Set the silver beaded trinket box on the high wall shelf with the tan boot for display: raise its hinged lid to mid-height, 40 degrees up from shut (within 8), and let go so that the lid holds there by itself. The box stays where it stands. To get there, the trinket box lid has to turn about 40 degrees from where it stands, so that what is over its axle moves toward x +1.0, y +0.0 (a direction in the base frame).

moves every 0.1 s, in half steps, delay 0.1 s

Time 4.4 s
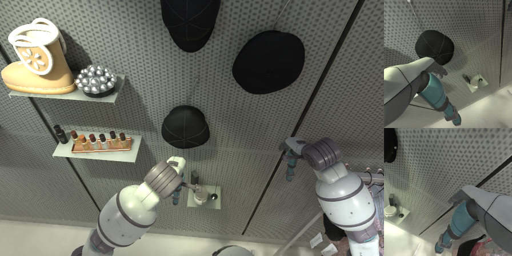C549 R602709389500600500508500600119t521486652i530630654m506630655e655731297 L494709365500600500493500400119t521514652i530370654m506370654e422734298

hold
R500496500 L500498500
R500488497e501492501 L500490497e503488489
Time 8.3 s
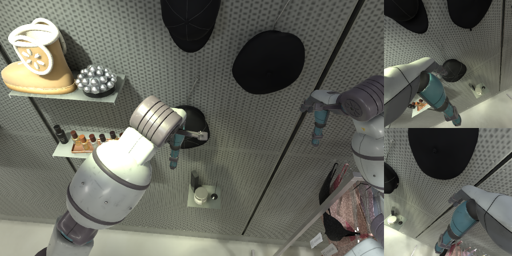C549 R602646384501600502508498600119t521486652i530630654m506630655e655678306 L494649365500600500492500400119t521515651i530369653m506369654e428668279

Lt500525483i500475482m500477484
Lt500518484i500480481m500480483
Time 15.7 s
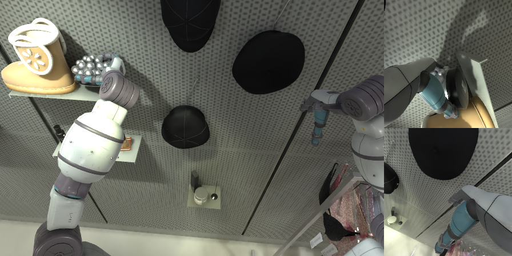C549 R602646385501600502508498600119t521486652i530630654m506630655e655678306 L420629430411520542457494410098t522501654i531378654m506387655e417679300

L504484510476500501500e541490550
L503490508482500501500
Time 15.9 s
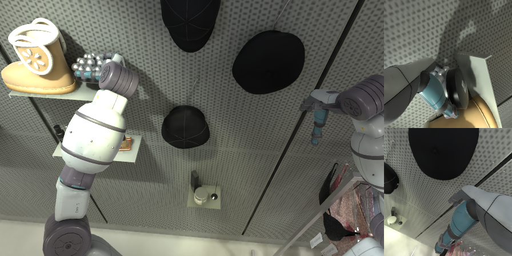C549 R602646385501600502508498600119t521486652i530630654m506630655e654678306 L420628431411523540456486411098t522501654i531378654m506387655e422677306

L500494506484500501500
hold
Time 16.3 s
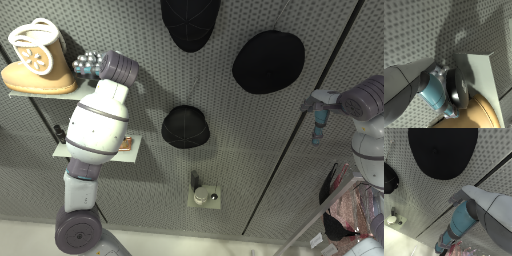C549 R602646384501600502508498600119t521486652i530630654m506630655e654678306 L421627432411527537456476413098t522501654i531378654m506387655e428675312

hold
hold
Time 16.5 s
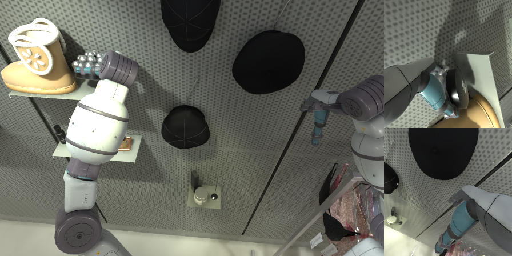C549 R602646384501600502508498600119t521486652i530630654m506630655e654678306 L421627432411527537456476413098t522501654i531378654m506387655e428675312

Li497522502
L501498499
L503498497
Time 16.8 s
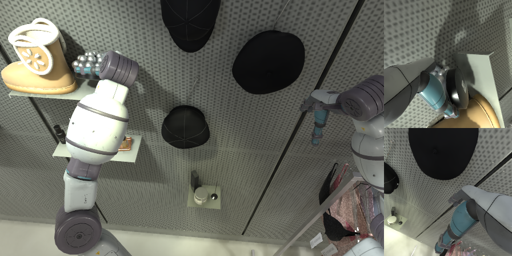C549 R602646384501600502508498600119t521486652i530630654m506630655e654678306 L421627432411527537456476413098t522501654i530378654m506387655e428675312

hold
hold
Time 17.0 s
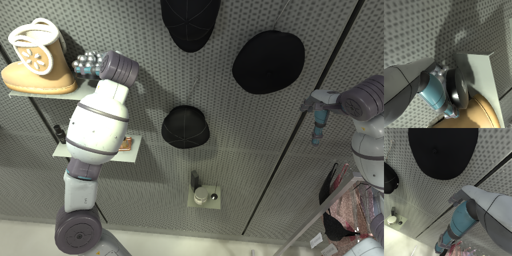C549 R602646384501600502508498600119t521486652i530630654m506630655e654678306 L421627432411527537456476413098t522501654i529378654m506387655e428675312

hold
L501502496507500499500
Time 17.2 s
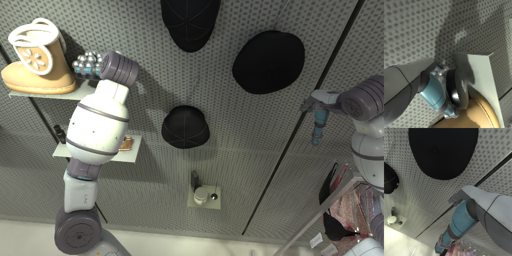C549 R602646384501600502508498600119t521486652i530630654m506630655e654678306 L421627432411527537456476413098t522501654i529378654m506387655e428675312

L500506492516500499500
L497510483527500499500
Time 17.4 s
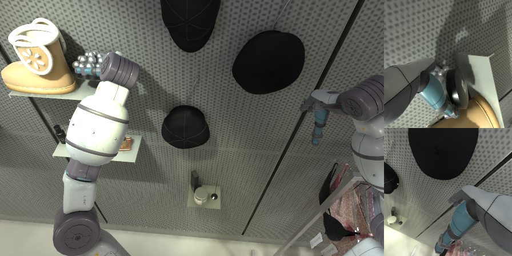C549 R602646385501600502508498600119t521486652i530630654m506630655e654678306 L421627432411526538457479412098t522501654i529378654m506387655e427676311

L496512479534500497500
L496516476538500496500
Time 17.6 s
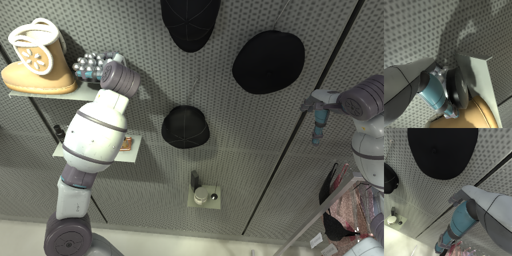C549 R602646385501600502508498600119t521486652i530630654m506630655e654678306 L421628430411522540457489411098t522501654i529378654m506387655e422678307

L499522479538500496500
L501526482537500497500
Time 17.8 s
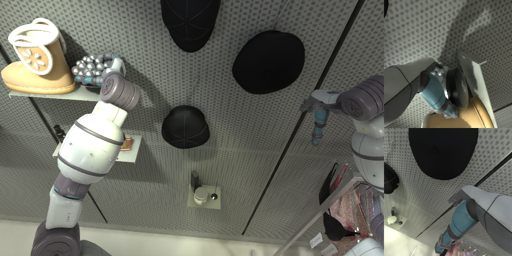C549 R602646384501600502508498600119t521486652i530630654m506630655e654678306 L421630428411517543457502410098t522501654i529378654m506387655e415681302

L503526486537500497500e441548480
L501526490534500497500
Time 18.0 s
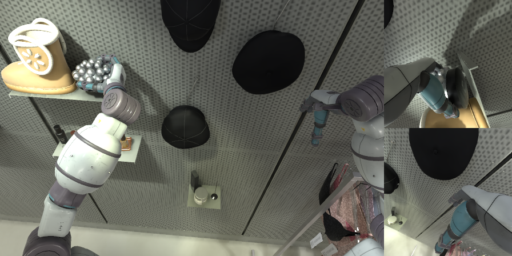C549 R602646384501600502508498600119t521486652i530630654m506630655e654678306 L421632426412512545457515411098t522501654i529378654m506387655e408685299

R501500501 L500524492531500497500t501475500i499521502m501501500
L501522490527500499500
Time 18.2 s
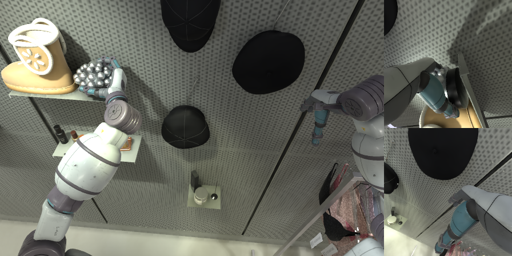C549 R602646385501600502508498600119t521486652i530630654m506630655e655678306 L421635425412508546457526414098t522501654i529378654m506387655e402691297

L501518490521500499500
L501512493514500500500
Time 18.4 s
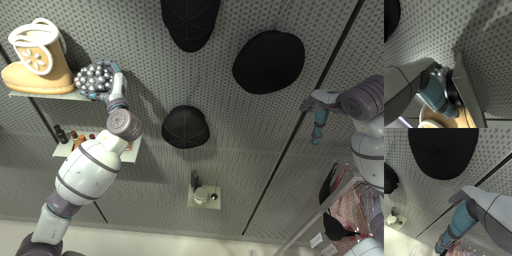C549 R602646385501600502508498600119t521486652i530630654m506630655e655678306 L421637424412503547457535417098t522501654i529379654m506387655e399694296

L501512499508500500500t501481501i500516502
Lt500494501i500505501m500501500
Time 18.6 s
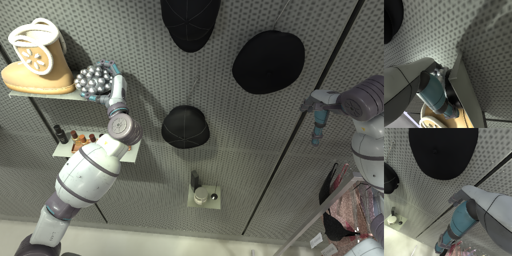C549 R602646384501600502508498600119t521486652i530630654m506630655e655678306 L421638423412501547457539419098t521501654i528379654m506387655e397697296

Lt501500500i501500500m500499500
Lt502501500i501500500
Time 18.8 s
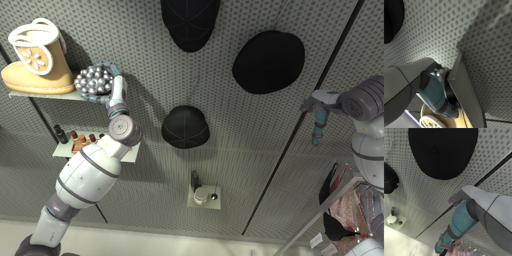C549 R602646384501600502508498600119t521486652i530630654m506630655e655678306 L421638423412501547457541419099t520502653i528378654m506387655e396697296

Lt502501500i501500500m500499500
Li500500501m500499500
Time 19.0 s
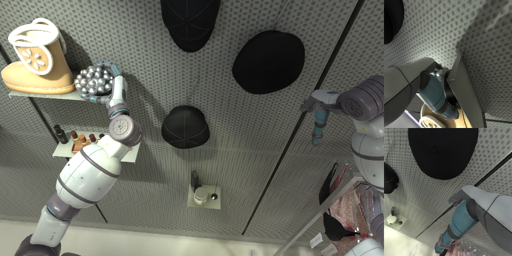C549 R602646384501600502508498600119t521486652i530630654m506630655e655678306 L422638423412501547457540419102t520503653i529377653m506386655e396698296

Lt502502501i500498501m500497500
Lt502506500m500490500
Lt502510498i501493499m500486500
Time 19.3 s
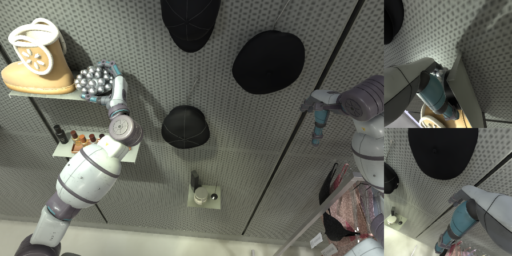C549 R602646384501600502508498600119t521486652i530630654m506630655e655678306 L422638423412501548457540419105t521505653i528374654m506384655e396698296

Lt501513496i502490497m500486498
Lt500512495i502487494m500488496
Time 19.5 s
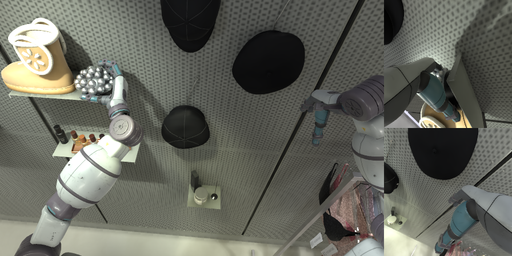C549 R602646384501600502508498600119t521486652i530630654m506630655e655678306 L422638423412501547457540419116t522510653i529371654m506376655e396698296

Lt499510495i501491495m500490495
Lt499504497i500496497
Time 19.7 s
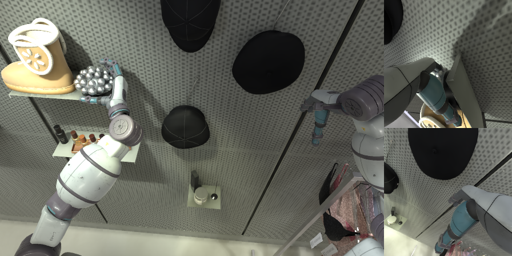C549 R602646384501600502508498600119t521486652i530630654m506630655e655678306 L422639423412501547457540419119t522518650i530363651m506368653e396698296

Li500496496
Lt502500500i500495495
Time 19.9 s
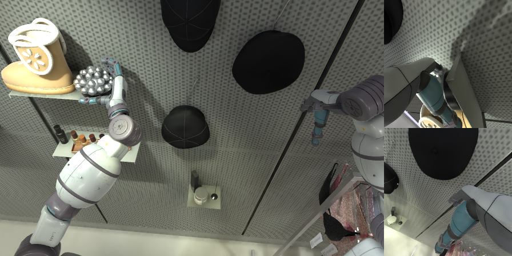C549 R602646384501600502508498600119t521486652i530630654m506630655e655678306 L421639423412501547457540419119t522522647i530363650m506362650e396698296

Li500498497
L499500501t499500500i500501500
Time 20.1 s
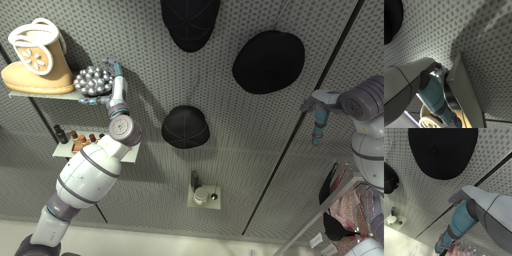C549 R602646384501600502508498600119t521486652i530630654m506630655e655678306 L422638423412501547457540419119t522522647i530360648m506362650e396698296

L496494504494500500500t498500500i500503502
L493488507490500501500
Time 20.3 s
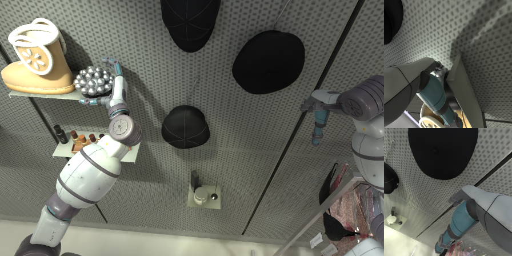C549 R602646384501600502508498600119t521486652i530630654m506630655e655678306 L422638423412501547457540419119t523522647i530359647m506362650e396698296

L493486507489500503500
L494488506489500503500
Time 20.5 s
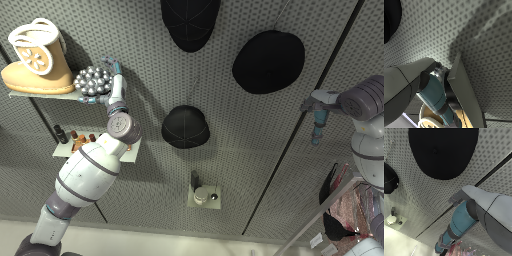C549 R602646384501600502508498600119t521486652i530630654m506630655e655678306 L421637424412502547457537418119t521522647i530362648m506362650e397696296

L496492504
hold
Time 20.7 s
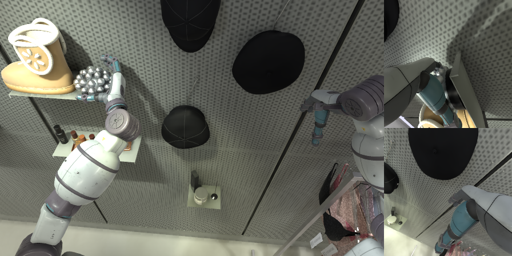C549 R602646384501600502508498600119t521486652i530630654m506630655e655678306 L420636425412503547457533416119t521522647i530362649m506362650e398695296

L499500501499500501500
hold
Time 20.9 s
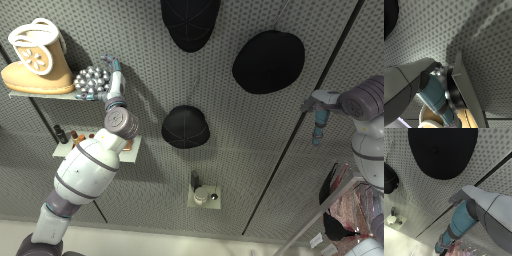C549 R602646384501600502508498600119t521486652i530630654m506630655e655678306 L420636425412504547456532416119t521522647i530362649m506362650e399694296

hold
hold
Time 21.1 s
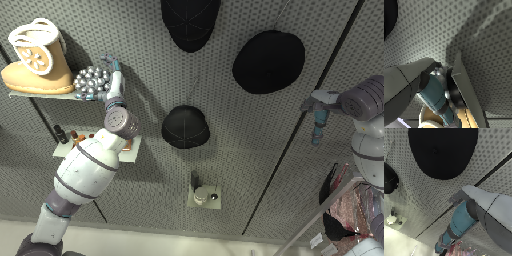C549 R602646384501600502508498600119t521486652i530630654m506630655e655678306 L420636425412503547456531416119t521522647i530362649m506362650e399694296

hold
L503500494500504500500i500503502m500503502
L503502489500508500500t500496501i500501500m500501500
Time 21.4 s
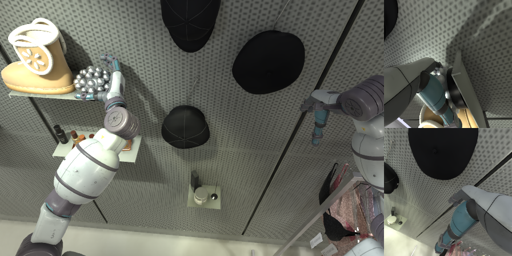C549 R602646384501600502508498600119t521486652i530630654m506630655e655678306 L420636425412503547456531416119t521522647i530362649m506362650e399694296

L504502484500508500500t500488504i500506502m500504501
L503500486500508500500t500479505i500511503m500506501
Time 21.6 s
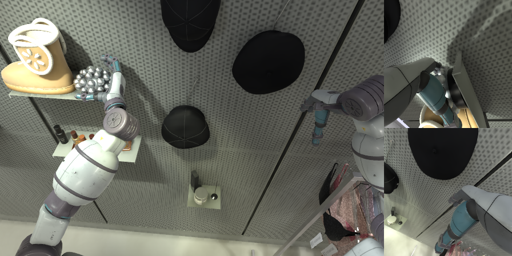C549 R602646385501600502508498600119t521486652i530630654m506630655e655678306 L420636424413503549454531417119t521521648i530364650m506363651e398695295

L504498490t500501500i500500501m500501501
Lt500501500i500499500m500501500
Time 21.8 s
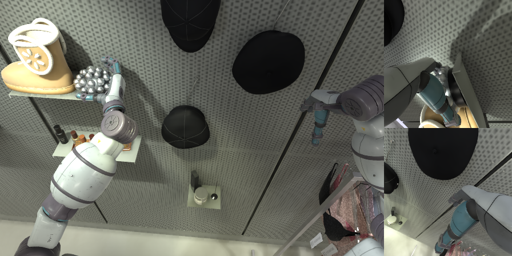C549 R602646384501600502508498600119t521486652i530630654m506630655e655678306 L421636423414503552452531418119t521511651i530369651m506366651e396696294

Lt500493501i500504501m500503501
Lt500484503i500510502m500506501
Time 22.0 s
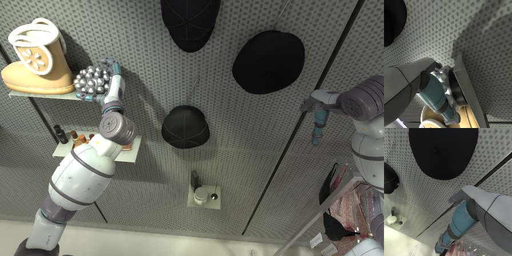C549 R602646384501600502508498600119t521486652i530630654m506630655e655678306 L421636422415503552451531419119t521513651i530367651m506366651e396697294

Lt500507498i500496499m500497500
Lt500514497i500494499m500499501
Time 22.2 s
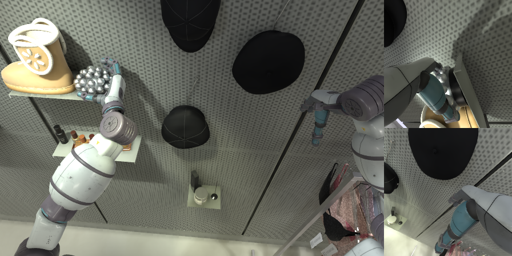C549 R602646384501600502508498600119t521486652i530630654m506630655e655678306 L421636422415503552451531418113t521504652i530373652m506369652e396697294

Li500495500m500502502
L499500499t500506498i500495498m500508502
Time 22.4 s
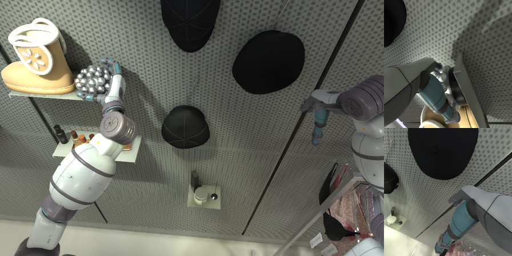C549 R602646385501600502508498600119t521486652i530630654m506630655e655678306 L421636422415503552451531418119t521513651i530368651m506367652e396697294

Lt500497501i500501500m500499500
Lt500485504i500510503m500502500
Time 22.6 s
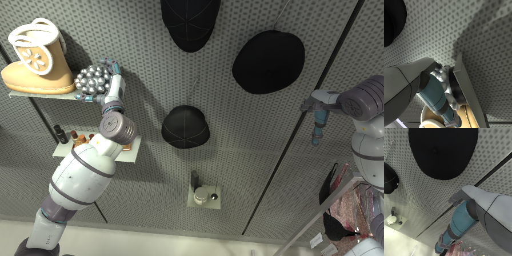C549 R602646384501600502508498600119t521486652i530630654m506630655e655678306 L421636422415503552451531418119t521518649i530366651m506371654e396697294

Lt500475506i499517505m500505501
Lt500505499i500497499m500504501
